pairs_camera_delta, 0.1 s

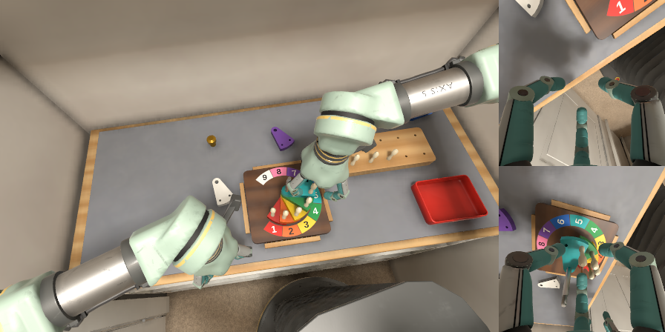R 143 43 573, 3 46 89, -13 88 -45, 54, tips 0 -35 146, 31 18 146, -30 17 146. L -61 186 536, 6 43 90, 100 -4 -4, 55, tips 0 35 147, 30 -18 146, -31 -18 146. Base. Camera 683, -5 -43 -90

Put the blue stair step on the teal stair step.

R: position x=+0 y=-2 z=-4 grip=+1 thumb thumb_x=+0 thumb_y=+0 thumb_z=+0 index index_x=+0 index_y=+0 index_z=+0 middle middle_x=-1 middle_y=+1 middle_z=+0 | L: rotation rx=+0.0 ry=-0.1 rz=+0.0 grip=-1 index index_x=+0 index_y=+0 index_z=+0 middle middle_x=+1 middle_y=+0 middle_z=+0 | base forward=+0 left=+0 turn_left=+0.0
